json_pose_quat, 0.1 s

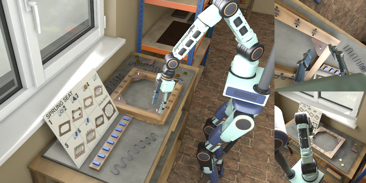R 414 321 93, 12 11 -99, -69 72 0, 70. Base. Camera 125 1468 1070, 27 -75 -60, -93 -38 5
{"arm": {"position": [0.414, 0.321, 0.093], "rotation": [0.078, -0.370, 0.925, 0.031], "gripper": 0.070}, "base": [0.000, 0.000, 0.000]}

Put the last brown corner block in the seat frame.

{"arm": {"position": [0.429, 0.290, 0.107], "rotation": [0.074, -0.291, 0.953, 0.026], "gripper": 0.087}}
